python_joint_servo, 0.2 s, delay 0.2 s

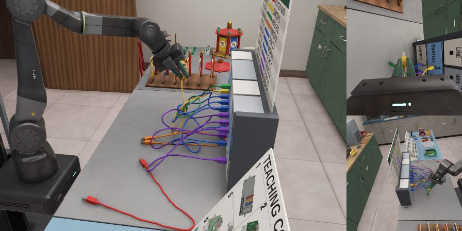R joints -31 17 81 -3 43 -61, 582 232 160, 54 29 -79, 83 -3 56, 11. Torso joints 253. Base. Camera 699 -855 591, -13 87 -48, 99 14 0
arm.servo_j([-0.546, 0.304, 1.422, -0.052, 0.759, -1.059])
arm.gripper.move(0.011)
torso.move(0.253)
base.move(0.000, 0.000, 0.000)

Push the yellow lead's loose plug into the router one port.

arm.servo_j([-0.620, 0.269, 1.600, -0.806, 0.609, -0.178])
arm.gripper.move(0.000)
